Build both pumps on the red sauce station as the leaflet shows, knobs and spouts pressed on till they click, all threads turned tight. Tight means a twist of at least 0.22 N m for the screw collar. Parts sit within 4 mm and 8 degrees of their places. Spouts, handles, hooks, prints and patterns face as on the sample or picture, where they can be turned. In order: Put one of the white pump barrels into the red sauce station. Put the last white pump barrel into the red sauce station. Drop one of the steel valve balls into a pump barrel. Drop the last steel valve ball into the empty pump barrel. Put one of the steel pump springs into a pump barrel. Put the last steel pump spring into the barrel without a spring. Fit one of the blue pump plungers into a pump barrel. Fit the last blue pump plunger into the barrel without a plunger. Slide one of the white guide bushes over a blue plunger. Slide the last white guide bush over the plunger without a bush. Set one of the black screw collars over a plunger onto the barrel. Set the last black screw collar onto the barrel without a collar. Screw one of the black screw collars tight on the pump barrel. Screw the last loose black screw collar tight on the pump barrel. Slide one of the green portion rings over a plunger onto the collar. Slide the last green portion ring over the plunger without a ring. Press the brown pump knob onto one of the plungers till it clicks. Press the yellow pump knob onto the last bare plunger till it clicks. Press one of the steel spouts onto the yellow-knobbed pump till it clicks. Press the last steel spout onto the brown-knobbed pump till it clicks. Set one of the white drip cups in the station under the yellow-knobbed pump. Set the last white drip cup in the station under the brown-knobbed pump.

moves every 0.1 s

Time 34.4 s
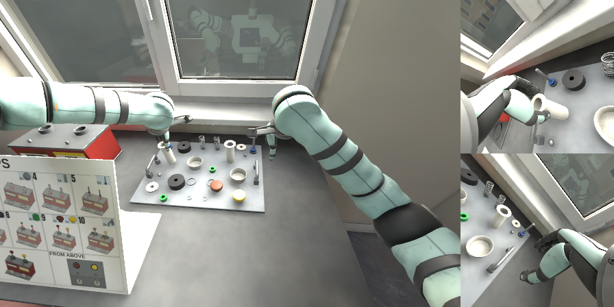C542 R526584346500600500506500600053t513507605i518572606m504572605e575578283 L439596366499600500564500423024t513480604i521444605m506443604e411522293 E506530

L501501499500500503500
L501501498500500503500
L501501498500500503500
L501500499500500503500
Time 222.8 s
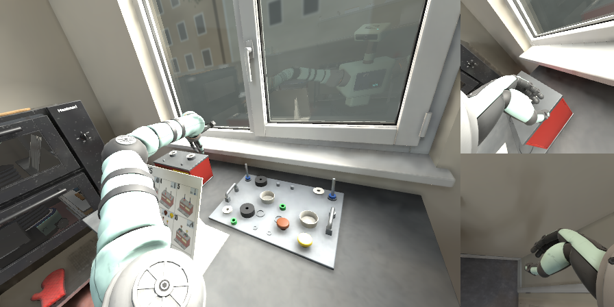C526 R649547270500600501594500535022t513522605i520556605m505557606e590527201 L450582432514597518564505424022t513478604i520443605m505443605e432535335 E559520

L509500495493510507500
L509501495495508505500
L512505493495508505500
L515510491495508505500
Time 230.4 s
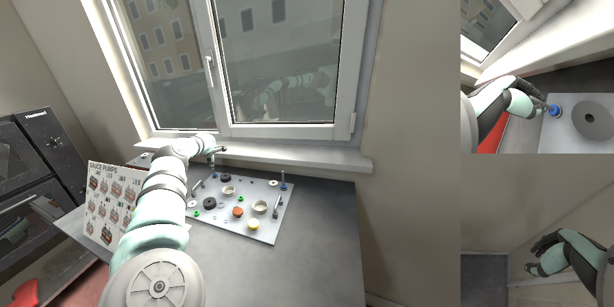C526 R649547270500600501594500535022t513522605i520556605m505557606e590527201 L458610439501600500528500404002t512467604i520451605m505454604e451548345 E559520

hold
L499497497m500502499
Li499505499
Lt501493498
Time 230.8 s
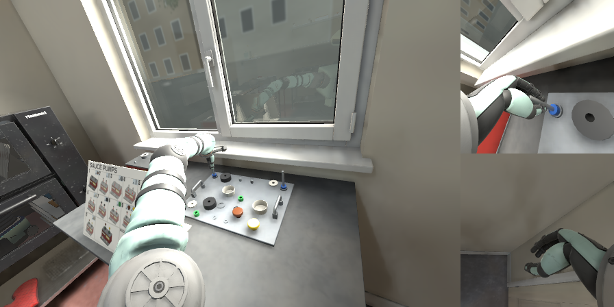C526 R649547270500600501594500535022t513522605i520556605m505557606e590527201 L457610439501600500528500404001t513467604i520451605m505454604e450547345 E559520

Lm500503499
R497502502500499500500 L500491497
R495506511500497500500 L500480497
R493515517500496500500 L505473493t501492497i499506498
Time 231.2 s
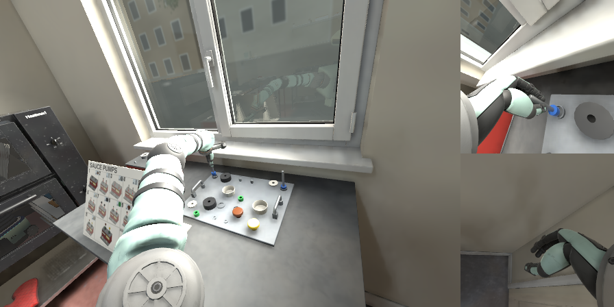C526 R648549274500600501593500537022t513522605i520556605m505557606e589528203 L458605438501600500528500404001t513466604i520451605m505455604e449546344 E559520

R492528520500495500500 L514472486
R493537518500493500500 L524475477500501500500
R495542513501491500500 L532480469500503500500i499507497
R496544508501490500500 L537484464500506500500
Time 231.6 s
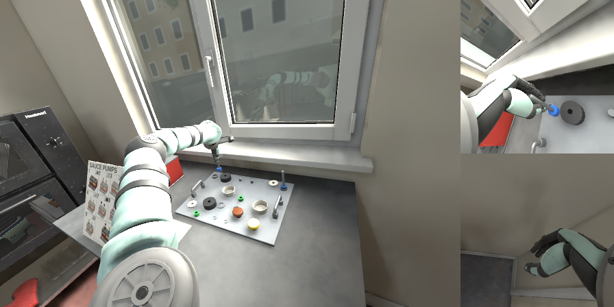C526 R646567282500600501588500548022t513522605i520556605m505557606e591536205 L469596428500600501525501403000t512466604i520451605m505456604e441537340 E559520

R496545505501489500500 L539487463499509500500
R497545503501490500500 L539489464499509500500i499506498
R498544501500491500500 L539489464499507500500
R499537500500492500500e503519498 L539489464499506499500
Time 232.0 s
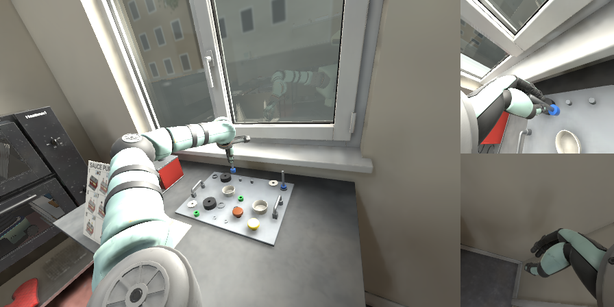C526 R645587284500600500580500560022t513522605i520556605m505557606e594548202 L487591413500600501513501401000t512466604i520451605m505456604e435535337 E559520

R499528499501494500500 L539490464499506499500
R499517498 L539490464499507500500
R499507498500499500500 L539490464499507500500
L539489464499506500500
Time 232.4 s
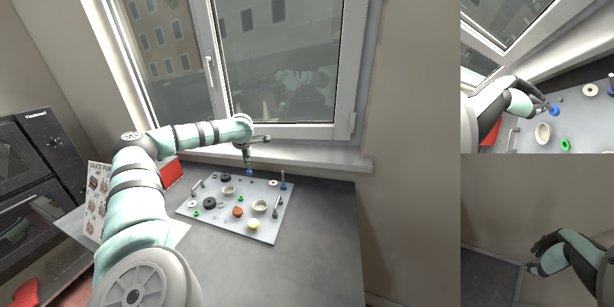C526 R645593284500600501577500564022t513522605i520556605m505557606e595552201 L503587398501600501504501400000t512466604i520451605m505456604e437534338 E559520

L539489464499506500500e519495506
L539490464499506500500e521494506
R499498498 L539489464499506500500e525493506
L539489464499506500500e526492505
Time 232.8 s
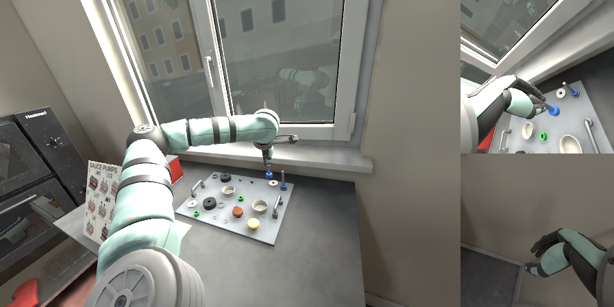C526 R645594284500600501577500564022t513522605i520556605m505557606e595552201 L519584384500600500496500400000t512466604i520451605m505456604e445532340 E559520

L539489465500506499500
L538489465500507500500
L538489464499507500500t502493498i498507498
L539489464499506500500
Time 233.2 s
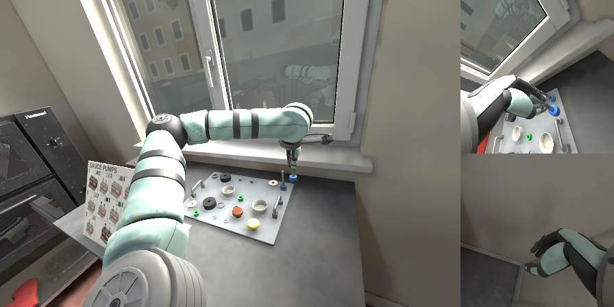C526 R645593284500600501577500564022t513522605i520556605m505557606e595552201 L538579367500600500485500401000t512466604i520451605m505456604e457528341 E559520

L539488464500506500500
L538489465500506499500
L538489465500506499500
L538489464500506500500
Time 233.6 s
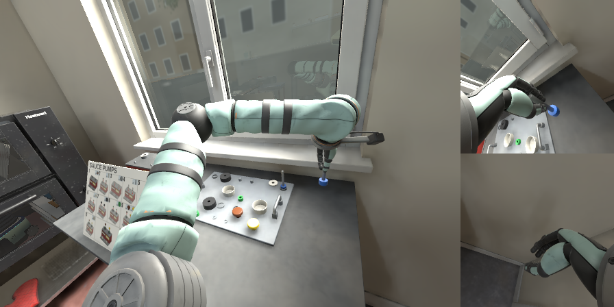C526 R645593284500600501577500564022t513522605i520556605m505557606e595552201 L555575352500600500476500403000t512466604i520451605m505456604e472524340 E559520

L538488465500506500500
L539488465500506499500e540492487
L538489465500506499500e540492484
L538489465500507499500
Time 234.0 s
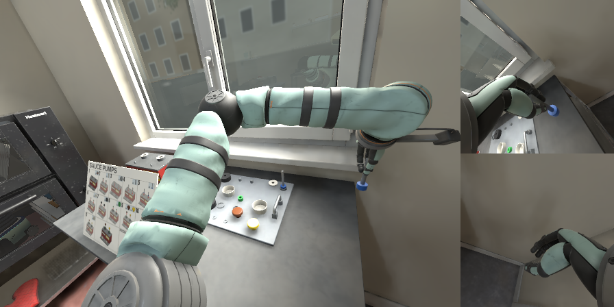C526 R645593284500600501577500564022t513522605i520556605m505557606e595552201 L572570336500600500467500406000t512466604i520451605m505456604e489520334 E559520

L538489464500507500500
L538489465500506500500
L537489466500506499500i498508497
L532490469500505499500
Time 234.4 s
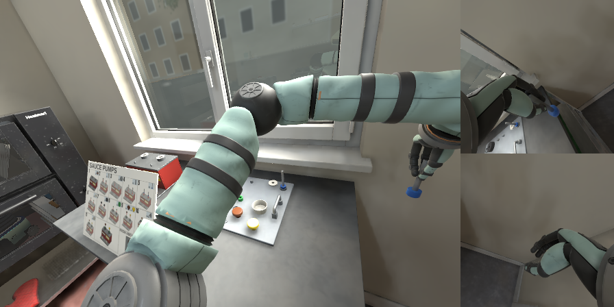C526 R645593284500600501577500564022t513522605i520556605m505557606e595552201 L589566321500600500458500409000t512466604i520451605m505456604e505519325 E559520

L525492476500504499500
L515495485500503499500
L505497494
hold
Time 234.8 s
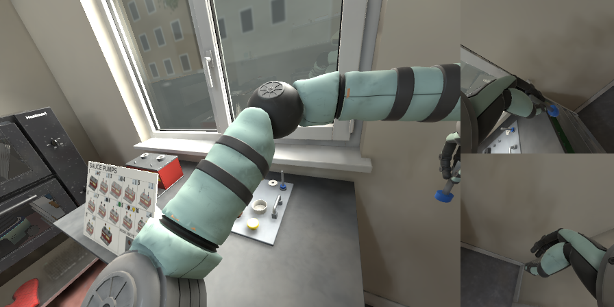C526 R644593284500600501577500564022t513522605i520556605m505557606e594552201 L595565316500600500455500411000t512466604i519451605m505456604e512519319 E559520

hold
hold
hold
hold
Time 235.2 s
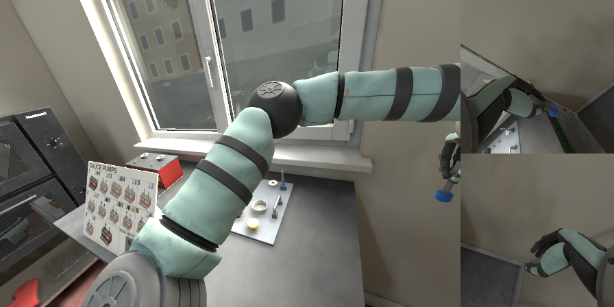C526 R645593284500600501577500564022t513522605i520556605m505557606e595552201 L595565316501600500455500411000t512466604i519451605m505456604e512519319 E559520

R499498499 L498499500
L498499501
hold
Lt502492497m501500500
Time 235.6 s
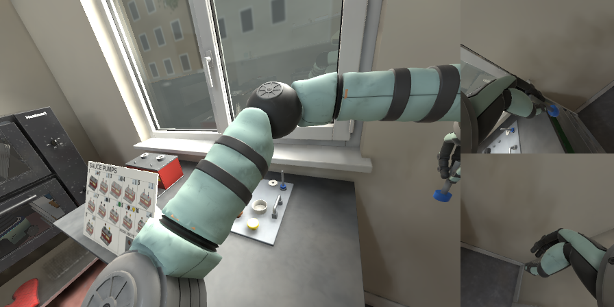C526 R645593284500600501577500564022t513522605i520556605m505557606e595552201 L595565317501600500455500411000t512466604i519451605m505456604e512519319 E559520

hold
B500500501
B498504510
B495512526
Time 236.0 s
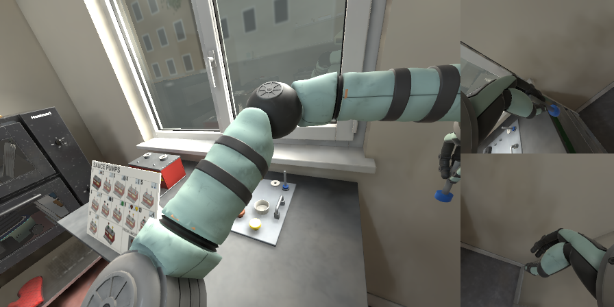C526 R644594284499600501577500564022t513522605i520556605m505557606e594552202 L595565317500600500455500411000t513466604i519451605m506456604e511519320 E559520

B491520542
B488525555
B487528562
B487528562
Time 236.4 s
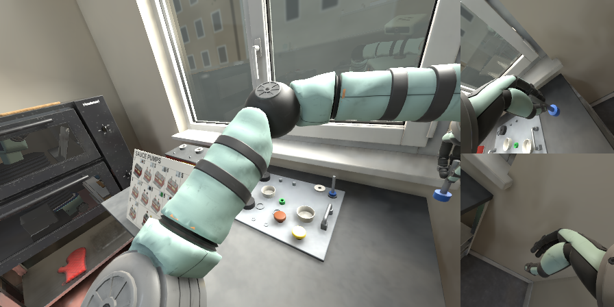C526 R644593285500600501577500564022t513522605i520556605m505557606e594551201 L594565317501600499455500410000t513466604i519451605m506456604e511519319 E559520

B488525556
R501499495 B491520544
B494513529
L502499496 B498506513
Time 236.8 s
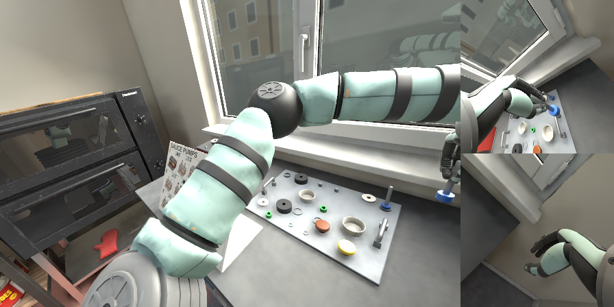C526 R645593284500600500577500564022t513522605i520556605m505557606e596552199 L595565316501600499455500411000t513466604i519451605m506456604e514519318 E559520

B501506512
B503512526
B505520543
B506527555
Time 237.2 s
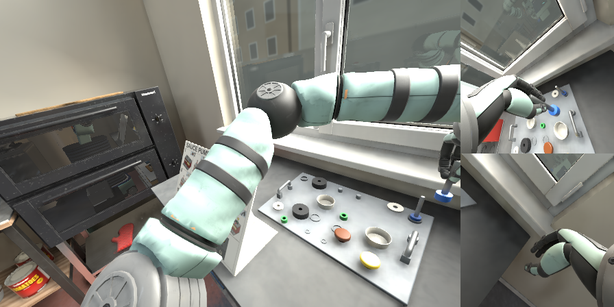C525 R644594285499600501577500563022t513522605i520556605m505557606e593552200 L594565317500600500455500411000t513466604i519451605m506456604e513520319 E559520

B506531562
B506532563
B506529558
B505523548
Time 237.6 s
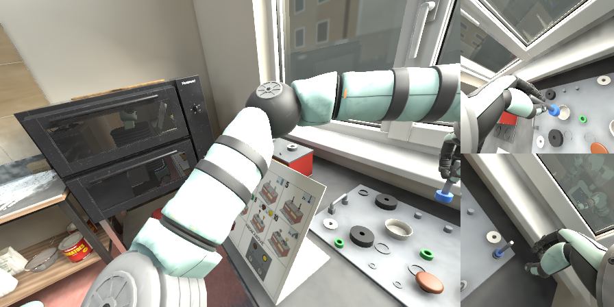C526 R645593284500600500577500564022t513522605i520556605m505557606e595551196 L594565316501600499455500411000t513466604i519451605m506456604e514519316 E559520

B504515533
B502507516
hold
hold
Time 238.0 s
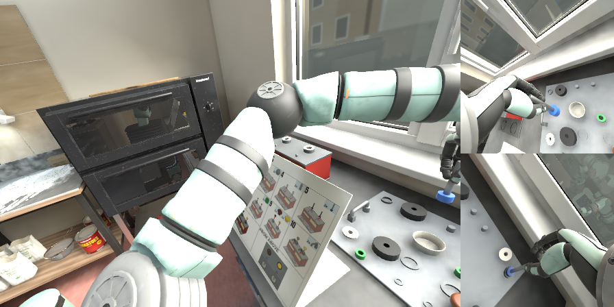C526 R645593284500600501577500563022t513522605i520556605m505557606e595551201 L595565316501600500455500411000t513466604i519451605m506456604e512519319 E559520

hold
hold
hold
hold
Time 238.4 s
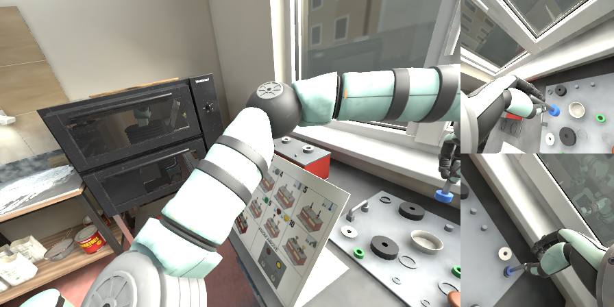C526 R645593284500600501577500564022t513522605i520556605m505557606e595552201 L595565316501600500455500411000t513466604i519451605m506456604e512519319 E559520

hold
hold
E496501
E479501
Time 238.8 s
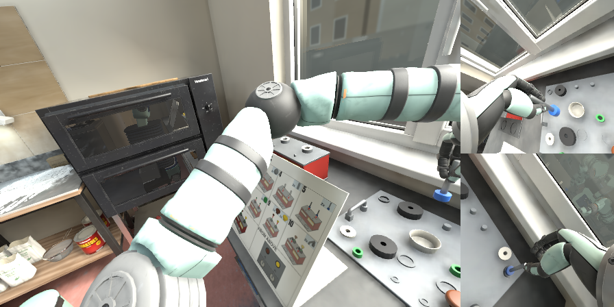C526 R645593285500600501577500564022t513522605i520556605m505557606e595552202 L594565317501600500456500410000t513466604i519451605m506456604e511519320 E559520

E451501
E418501
E389501
E366501
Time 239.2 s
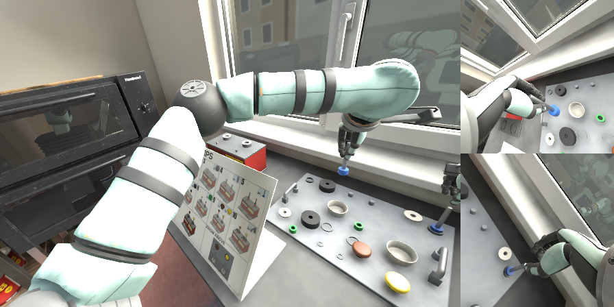C529 R620592325499600501555500584022t513522605i520556605m505557606e597550231 L562564341501600500484500401000t513466604i519451605m506456604e482518319 E542521

E353501
E350502
E358502
E376501
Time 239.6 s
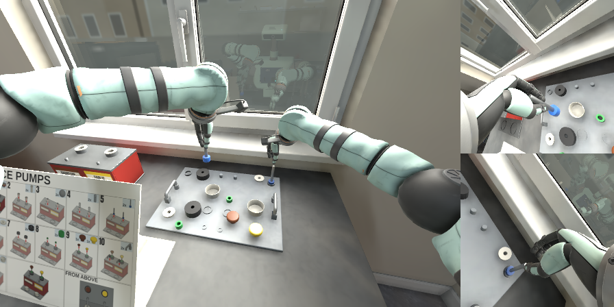C533 R535591378499600500494500600022t513522605i520556605m505557606e572549288 L480563357501600500546500411000t513466604i519451605m506456604e428517291 E505521

E403501
E437501
hold
hold
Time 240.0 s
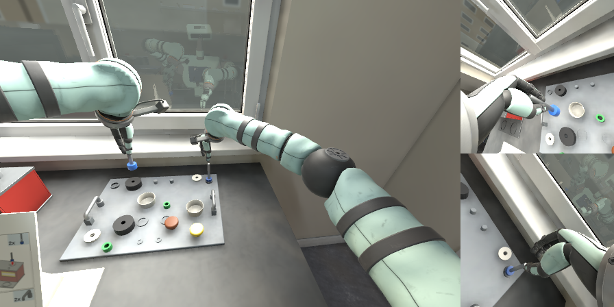C533 R481591382499600500461500592022t513522605i520556605m505557606e546549310 L436563343501600501573500432000t513466604i519451605m506456604e409517264 E485521

hold
hold
hold
Lt501492498i499508497m500500501
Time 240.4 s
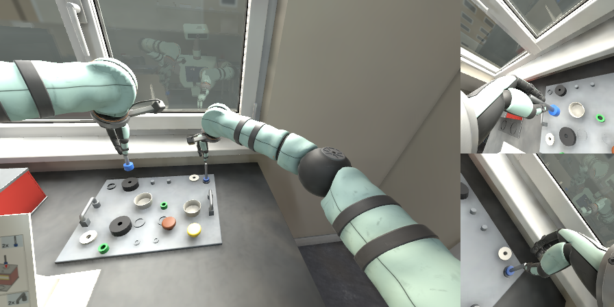C533 R480591381499600500461500592022t513522605i520556605m505557606e545549310 L435563342501600501573500432000t513466604i519451605m506456604e409517263 E484521

hold
R503506498
R506518499500501500500 Lt501494498i499506498m500499500
R506525500 Lt501495498i499504498m500499500
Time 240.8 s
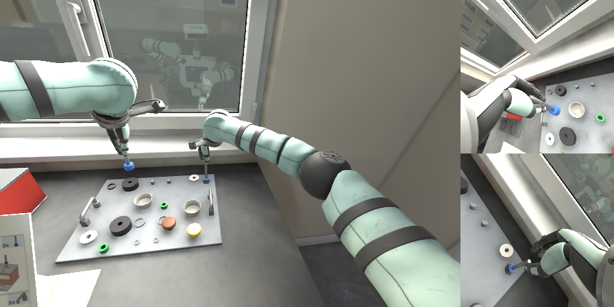C533 R481596382499600500461500592022t513522605i520556605m505557606e546551310 L435563342501600501573500432000t512466604i520451605m505455605e409517263 E484521

R503527499 Lt501497499i499503499
R501524498 Lt501498499i499503499
R501518498t500501500m500499500 Li499503499m500499500
R501511498t500506500i500495500m500494500 Lt501497499
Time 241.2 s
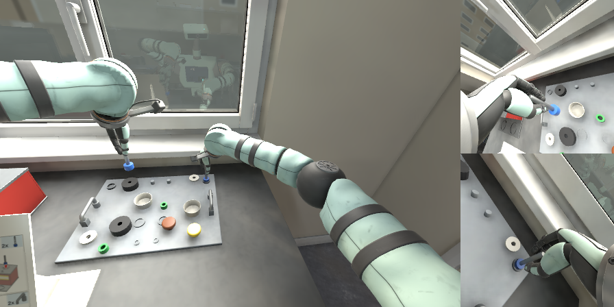C533 R481607382499600500461500592022t513523605i520556605m505557606e547557310 L435563342501600501573500432001t513467604i520451605m505455604e409517263 E484521

Lt501495499i499505498
Rt500506500i500495500m500494500 Lt501492498i499507498m500501500
Rt500505500i500495500m500494500 Lt502492497m500502499
Rt500504500i500495500 Lt502492497i498508497
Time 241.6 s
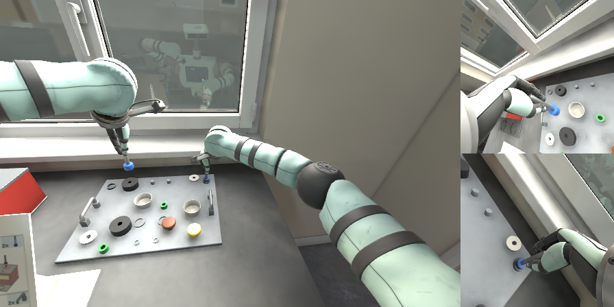C533 R481607382499600500461500592008t513530605i520550605m505549606e546558310 L435563342501600501573500432000t513466604i521451605m505455604e409517263 E484521

Rt500504499i500498500m500498499 Lt502494498i498506498m500502500
Rt500508498i499496499m500496498 Lt501496499i498505499m500500501
Rt500508497
Rt500506498 Lt501496499
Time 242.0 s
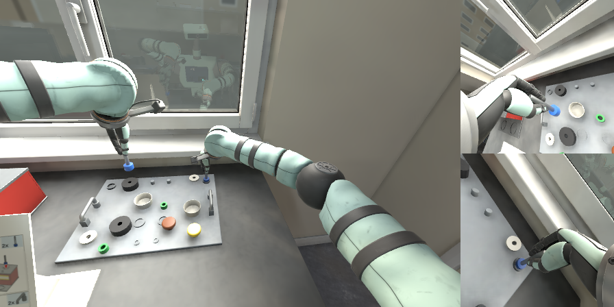C533 R481607382499600500461500592003t513533604i520548605m505548605e546558310 L435563342501600501573500432001t513467604i520451606m505455605e409517263 E484521

Rt500506498m500496498 Lt501497499i499504498m500499500
Lt501498499i500503498
Ri500497499 Li500502499
Lt500498500m500498501
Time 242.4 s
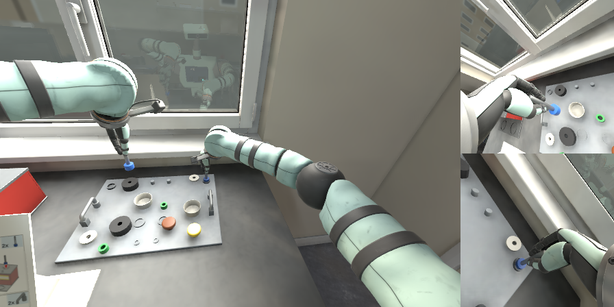C533 R481607382499600500461500592003t513532604i520547605m505547605e546558310 L435563342501600501573500432002t513467604i521450605m505455605e409517263 E484521

R500498498t500507498 Lt501496499i499504499m500499500
Ri499497499 Lt501493498i498507498m500502499
Rt500508497m500495498 Lt501494498i499505498m500502499
Ri499496498 Lt501496499i499504499m500501500
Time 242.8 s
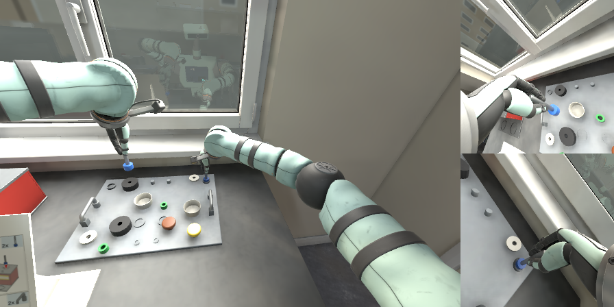C533 R481607382499600500461500592003t513533604i520547605m505547605e546558310 L435563342501600501573500432000t513466604i520451605m505456604e409517263 E484521

Lt501498499m500499501
R501495498 Li499503500
R501484498t501509497 Lt500499499i499503499m500499500
R501472498 Lt500499500i499502499
